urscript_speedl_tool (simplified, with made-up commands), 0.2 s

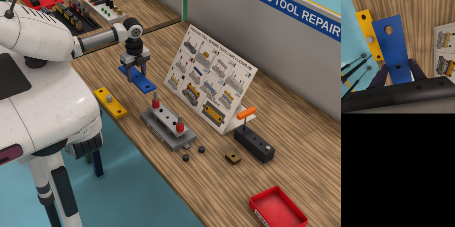R -147 983 1351, 0 100 0, 82 0 57, 56. Base. Camera 1140, 0 66 75, 100 1 0

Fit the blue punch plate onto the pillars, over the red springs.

speedl(in_tool([-0.239, 0.025, -0.021, 0.00, 0.00, 0.00]), a=5)
rq_move(149)
set_base([0.000, 0.000, 0.00])
